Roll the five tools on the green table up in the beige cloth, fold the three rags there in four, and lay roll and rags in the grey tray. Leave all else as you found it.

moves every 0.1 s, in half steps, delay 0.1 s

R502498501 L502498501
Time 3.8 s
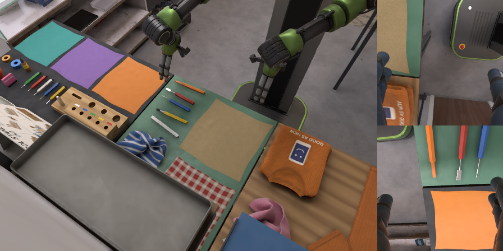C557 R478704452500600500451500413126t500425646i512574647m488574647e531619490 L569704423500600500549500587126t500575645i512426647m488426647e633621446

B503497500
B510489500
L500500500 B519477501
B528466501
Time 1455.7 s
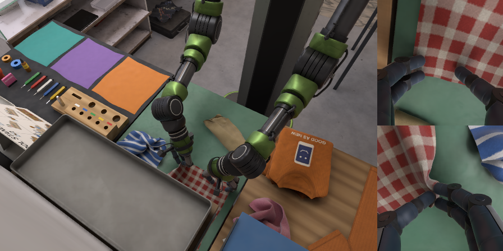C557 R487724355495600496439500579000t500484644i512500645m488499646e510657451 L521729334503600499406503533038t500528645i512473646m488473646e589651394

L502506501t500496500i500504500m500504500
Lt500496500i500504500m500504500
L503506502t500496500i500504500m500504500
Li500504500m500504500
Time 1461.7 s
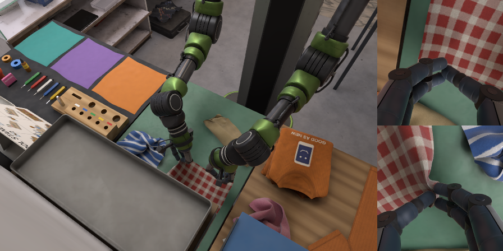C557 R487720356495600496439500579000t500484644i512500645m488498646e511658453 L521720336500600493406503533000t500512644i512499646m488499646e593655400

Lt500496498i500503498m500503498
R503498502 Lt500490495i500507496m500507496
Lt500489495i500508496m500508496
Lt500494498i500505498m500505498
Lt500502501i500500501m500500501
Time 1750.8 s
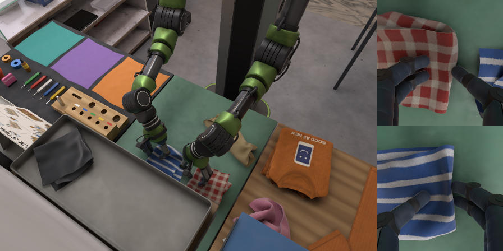C557 R463729363490597480415502553026t500480646i512521647m488525647e479660465 L500729339500596474412513546026t500523645i512479647m488480647e564659416

R506502499t500506500i500495500m500495500 L507502500t500496500i500505500m500506499
Rt500506500i500495500m500495500 Lt500496501i500505500m500506500
R506502499t500506500i500495500m500495500 L504502501t500496500i500505500
R504502501500500500500t500506499i500494499m500495500 L504502501t500496500i500505500m500505500
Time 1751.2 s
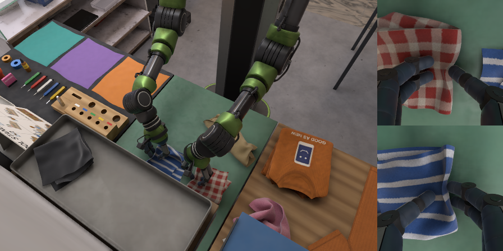C557 R464729362490597479415503553015t500486646i512516647m488520646e479660465 L501729339500596474412513546016t500519645i512485647m488485647e565659416

R506500499t500506499m500495500 L506502499t500495500i500505500m500506500
Rt500507499i500494499m500495500 Lt500495500i500505500m500506499
R504502498i500495500m500495500 L506502499t500495500i500505500m500507499
R504502498t500506500i500496500m500495500 Lt500494500i500505500m500507499
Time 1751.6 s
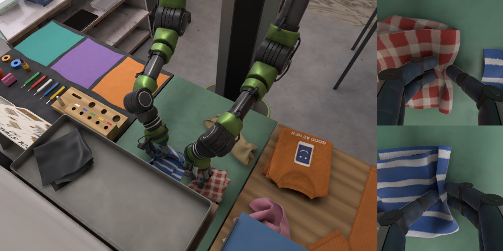C557 R464729362490597480415502553006t500491646i512512646m488515646e480660464 L502729338501596474412513546010t500516646i512490647m488488647e565659416

Rt500505500i500496500m500496500 L504504501t500494500i500505500
R504500501t500506500i500495500m500495500 L504504501t500493500i500505500m500506500
Rt500502499i500494500m500494500 Lt500499499i500506500m500502499
R503502500i500497499 Lt500494498i500503499m500504499
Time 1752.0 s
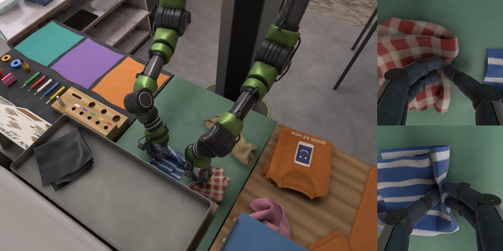C557 R465729362490597480415502553001t500494647i512511648m488513647e480660464 L502728338501596474412513546001t500512647i512496647m488492648e565659416

Rm500493499 Lt500488495i500506497m500509496
Rm500493499 L503504502t500482493i500509495m500513495
Rm500493499 Lt500483492i500510495m500514494
Ri500498499m500493499
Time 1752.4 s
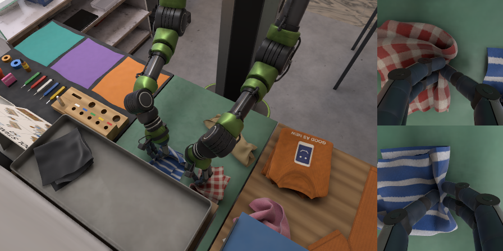C557 R465728362490597480415502553001t500492647i512510647m488509648e480659464 L502728338501596473412513546000t500507645i512499646m488493647e565659416

Rm500495499
Rt500509496i500494498m500494497
Rt500514493i500490496m500490495
R504498501t500519490i500486494m500486493 L503500502
R506488499 L506490502502500501500
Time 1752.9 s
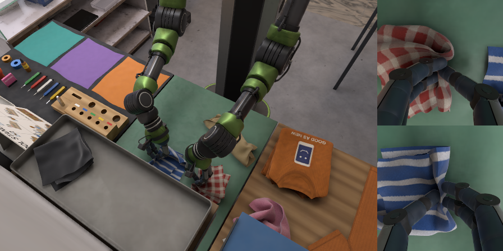C557 R465729362490597480415502553000t500493646i512510647m488508647e480659464 L502728338501596474412513546000t500506645i512500645m488493647e565659416

R507476500 L509478502
R507468500 L507468500500500503500
R507460500t500511495i500491496m500490496 L508462499500500503500
R504458501t500508497i500494498m500493498 L510458500502500504500
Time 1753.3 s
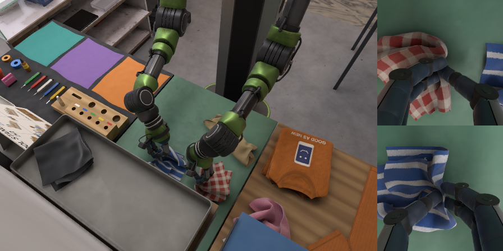C557 R466725361490597480415502553000t500495645i512509647m488508647e480660465 L503725338500597474412512546000t500506644i512500645m488494647e566660416

R503456502497500500500 L511456498501502506500
R503452502m500493497 L511454498501502506500
R503450502 L511452498501502506500
R503448502 L511448498501500506500
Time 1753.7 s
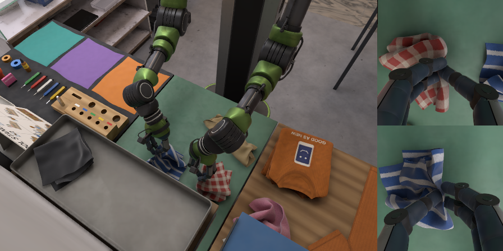C557 R466716361490597478415503553000t500495646i512509647m488508647e481661466 L505716337496597475412509547000t500506644i512500645m488494647e568661417

R502448504497500500500 L510446500501502506500
R501448506 L508446499501502506500
R498448506 L507446500501502506500
R496446505497500500500 L507446500
